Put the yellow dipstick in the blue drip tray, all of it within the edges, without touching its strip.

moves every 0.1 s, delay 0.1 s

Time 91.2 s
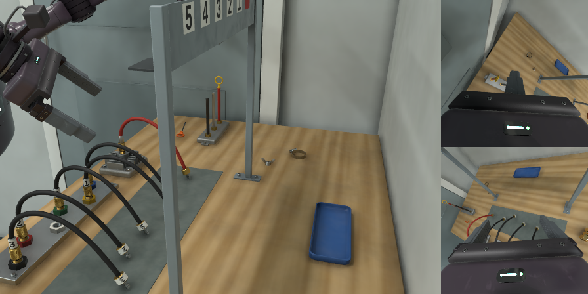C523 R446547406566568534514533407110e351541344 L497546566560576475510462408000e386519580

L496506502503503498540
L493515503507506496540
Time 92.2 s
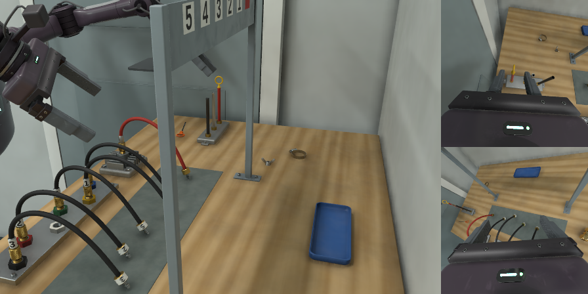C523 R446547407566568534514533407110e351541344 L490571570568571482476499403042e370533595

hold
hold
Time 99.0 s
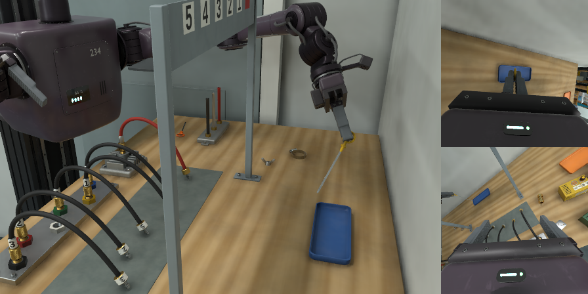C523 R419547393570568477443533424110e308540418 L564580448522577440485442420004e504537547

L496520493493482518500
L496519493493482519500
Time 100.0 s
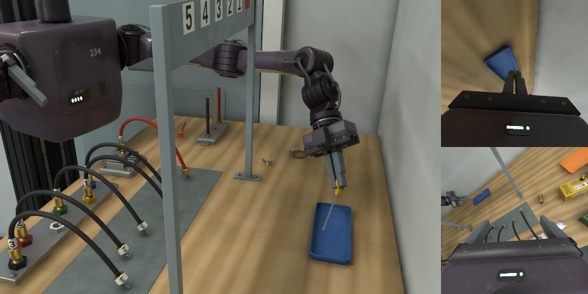C523 R419547393570568477443533424110e308540418 L559601436510572431574449457004e503555540

L494514494495487514500
L495508496497492509500
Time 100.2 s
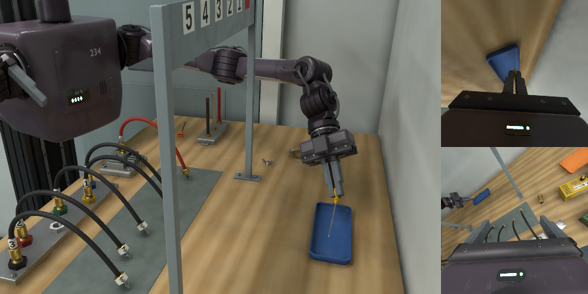C523 R419547393570568477443533424110e308540418 L558605434509570430584457468004e503559539

L497503498498496504500
hold
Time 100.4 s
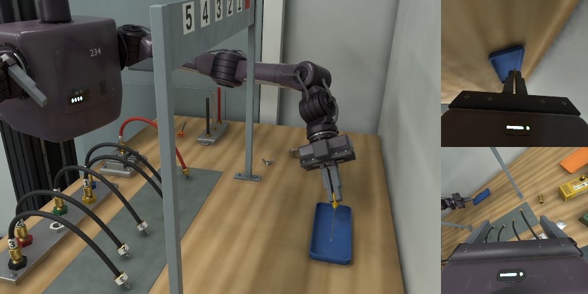C523 R419547393570568477443533424110e308540418 L557606433509570429587459471004e502560539

L499500502500500500500
hold
hold
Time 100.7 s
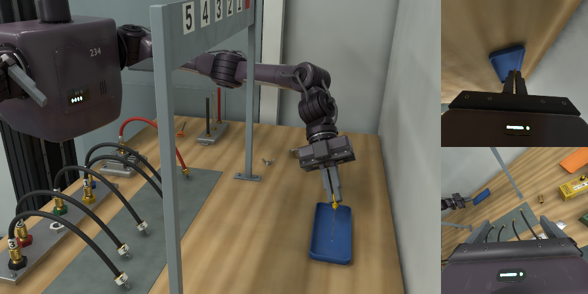C523 R419547393570568477443533424110e308540418 L557606433509570429587459472004e502561539

hold
L500507501
L501514500
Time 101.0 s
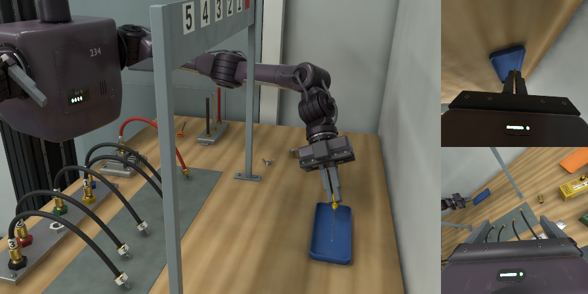C523 R419547393570568477443533424110e308540418 L557606433509570429587459471004e502561539

L501514500
L500509501500501500510
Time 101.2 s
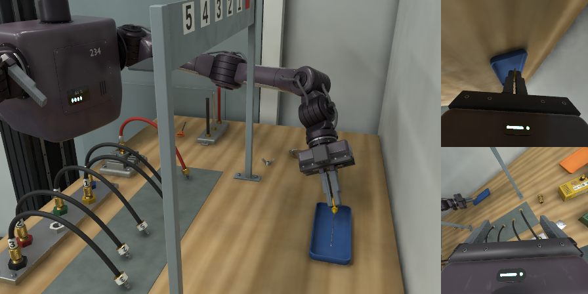C523 R419547393570568477443533424110e308540418 L557610433509570429587460471004e502562538

L499504502
hold
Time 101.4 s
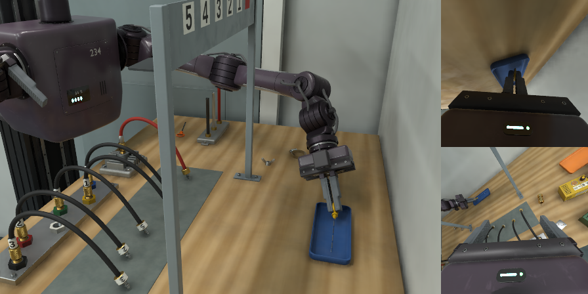C523 R419547393570568477443533424110e308540418 L558612433508570429587460470004e502562538

hold
hold
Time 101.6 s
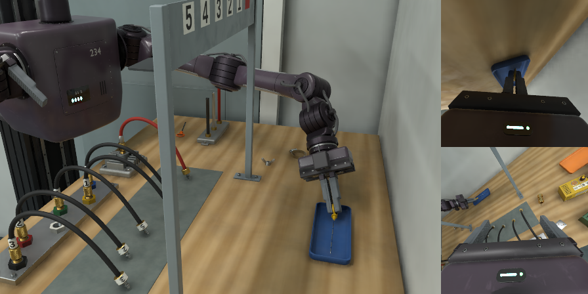C523 R419547393570568477443533424110e308540418 L557612433508570429587460470005e502562538

hold
L500498501500499500514
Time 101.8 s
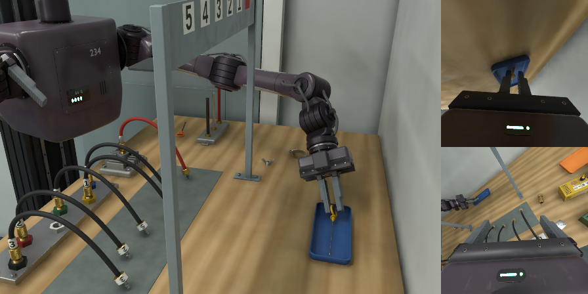C523 R419547393570568477443533424110e308540418 L558612433508570429587460470014e502562538

L500492501
L499486503500500500540
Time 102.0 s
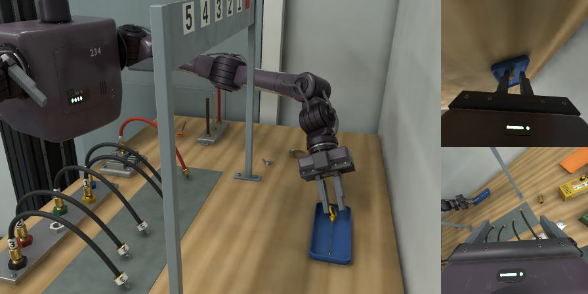C523 R419547393570568477443533424110e308540418 L558612433509570429587460471028e502562538

L499474506500501500540
L498466509500500500540
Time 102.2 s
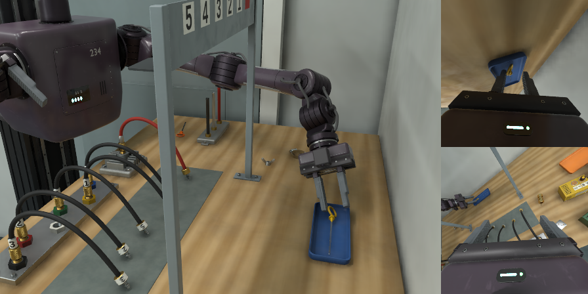C523 R419547393570568477443533424110e308540418 L558608433509570429587460471049e502560539

L497463513500500500540
L497465516500500500539
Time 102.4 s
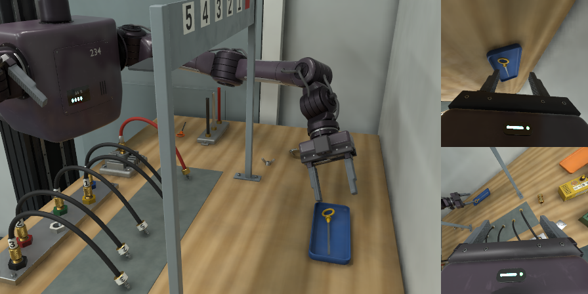C523 R419547393570568477443533424110e308540418 L557600435509570429587460471078e503557542

L498470516
L498477515
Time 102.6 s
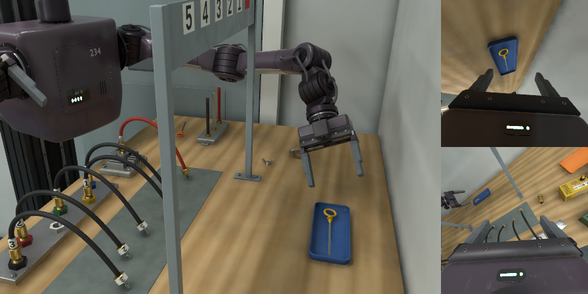C523 R419547393570568477443533424110e308540418 L557592439509570429587459471107e504555545

L498487509
hold
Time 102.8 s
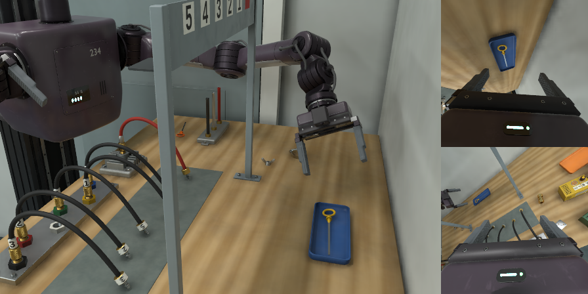C523 R419547393570568477443533424110e308540418 L557588442509570429587459471110e504554547

hold
hold
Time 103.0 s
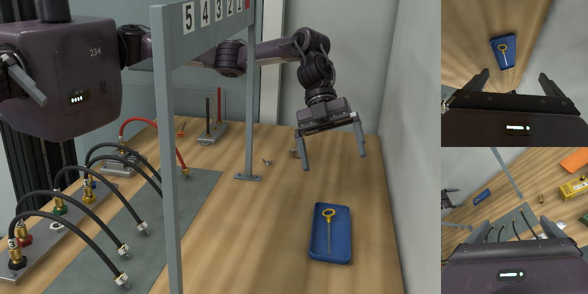C523 R419547393570568477443533424110e308540418 L557588442509570429587460471110e504554547

hold
hold
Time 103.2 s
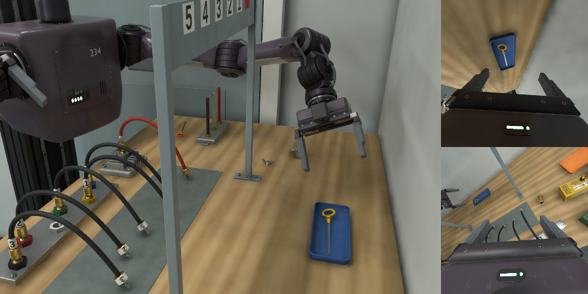C523 R419547393570568477443533424110e308540418 L557588441509570429587460471110e504554546

hold
hold
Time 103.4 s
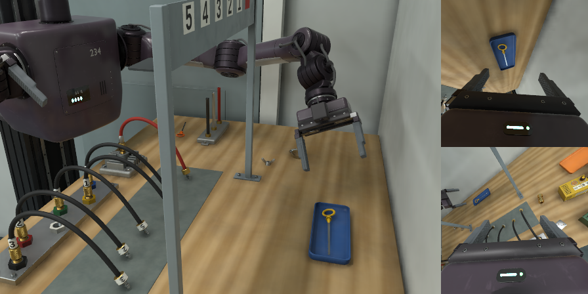C523 R419547393570568477443533424110e308540418 L556588441509570429587460471110e504554546

hold
hold
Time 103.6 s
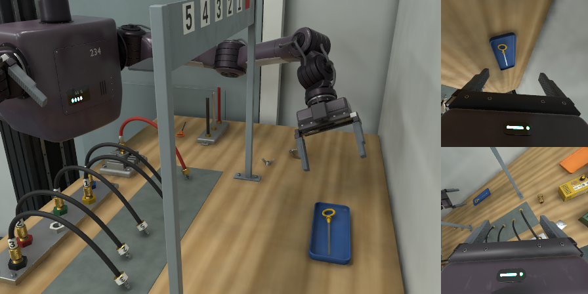C523 R419547393570568477443533424110e308540418 L556588441509570429587460471110e504554546

hold
hold
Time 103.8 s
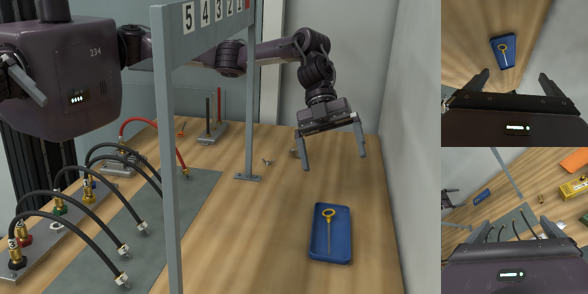C523 R419547393570568477443533424110e308540418 L557588441509570429587460471110e504554546

done
